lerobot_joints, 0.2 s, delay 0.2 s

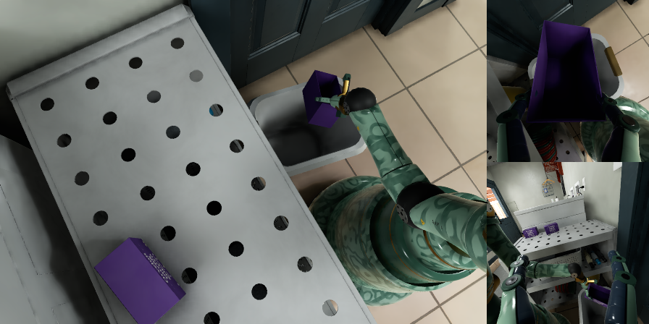R joints 13 39 5 118 120 -73 44, 342 -129 990, 13 99 -7, 98 -14 -16, 83, tips 0 -50 96, 0 49 97. L joints 14 -9 -8 71 -4 -56 62, 418 55 605, 40 -12 -91, -57 -81 -14, 65, tips 0 37 97, 0 -38 97. Torso joints 326. Camera 216 464 1480, 19 -14 -97, -49 -87 3
{"right_j1.pos": 13.2, "right_j2.pos": 39.0, "right_j3.pos": 5.5, "right_j4.pos": 118.3, "right_j5.pos": 119.6, "right_j6.pos": -72.8, "right_j7.pos": 44.2, "right_grip.pos": 100, "right_thumb_x.pos": 0.0, "right_thumb_y.pos": -49.5, "right_thumb_z.pos": 96.4, "right_index_x.pos": 0.0, "right_index_y.pos": 49.0, "right_index_z.pos": 96.9, "left_j1.pos": 14.0, "left_j2.pos": -8.6, "left_j3.pos": -8.0, "left_j4.pos": 71.2, "left_j5.pos": -4.3, "left_j6.pos": -56.0, "left_j7.pos": 62.3, "left_grip.pos": 78, "left_thumb_x.pos": 0.0, "left_thumb_y.pos": 37.3, "left_thumb_z.pos": 96.8, "left_index_x.pos": 0.0, "left_index_y.pos": -38.2, "left_index_z.pos": 97.0, "t1.pos": 325.7}

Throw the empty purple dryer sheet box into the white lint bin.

{"right_j1.pos": 13.2, "right_j2.pos": 39.0, "right_j3.pos": 5.5, "right_j4.pos": 118.3, "right_j5.pos": 119.7, "right_j6.pos": -72.8, "right_j7.pos": 44.2, "right_grip.pos": 100, "right_thumb_x.pos": 0.0, "right_thumb_y.pos": -49.5, "right_thumb_z.pos": 96.5, "right_index_x.pos": 0.0, "right_index_y.pos": 49.0, "right_index_z.pos": 96.9, "left_j1.pos": 22.6, "left_j2.pos": -8.9, "left_j3.pos": -6.7, "left_j4.pos": 43.1, "left_j5.pos": -4.5, "left_j6.pos": -36.7, "left_j7.pos": 63.5, "left_grip.pos": 60, "left_thumb_x.pos": 0.0, "left_thumb_y.pos": 22.4, "left_thumb_z.pos": 96.8, "left_index_x.pos": 0.0, "left_index_y.pos": -13.4, "left_index_z.pos": 95.0, "t1.pos": 325.7}
